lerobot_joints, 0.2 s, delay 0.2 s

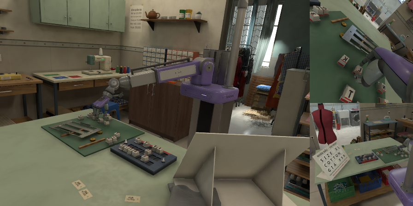R joints 28 77 148 28 -48 -48, 699 -258 41, 0 1 -100, 99 12 0, 13, tips 15 25 122, 15 70 123, 7 36 87, -9 31 78, -18 32 70. Torso joints 668. Base. Camera 1357 857 518, -68 -68 -27, -72 69 8
{"j1.pos": 28.0, "j2.pos": 76.5, "j3.pos": 148.0, "j4.pos": 27.8, "j5.pos": -48.2, "j6.pos": -48.1, "grip.pos": 14, "thumb_x.pos": 15.4, "thumb_y.pos": 25.2, "thumb_z.pos": 121.7, "index_x.pos": 14.8, "index_y.pos": 70.3, "index_z.pos": 122.9, "middle_x.pos": 6.6, "middle_y.pos": 36.2, "middle_z.pos": 86.7, "ring_x.pos": -8.7, "ring_y.pos": 31.2, "ring_z.pos": 78.3, "little_x.pos": -18.4, "little_y.pos": 32.3, "little_z.pos": 70.2, "t1.pos": 667.8, "forward.pos": 0.0, "left.pos": 0.0, "turn_left.pos": 0.0}

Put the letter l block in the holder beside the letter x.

{"j1.pos": 28.0, "j2.pos": 75.8, "j3.pos": 149.5, "j4.pos": 28.1, "j5.pos": -47.5, "j6.pos": -48.6, "grip.pos": 13, "thumb_x.pos": 14.4, "thumb_y.pos": 26.2, "thumb_z.pos": 121.7, "index_x.pos": 14.8, "index_y.pos": 69.3, "index_z.pos": 122.9, "middle_x.pos": 6.6, "middle_y.pos": 36.2, "middle_z.pos": 86.9, "ring_x.pos": -8.6, "ring_y.pos": 30.9, "ring_z.pos": 77.5, "little_x.pos": -18.0, "little_y.pos": 32.5, "little_z.pos": 70.7, "t1.pos": 667.8, "forward.pos": -0.2, "left.pos": 0.0, "turn_left.pos": 0.0}
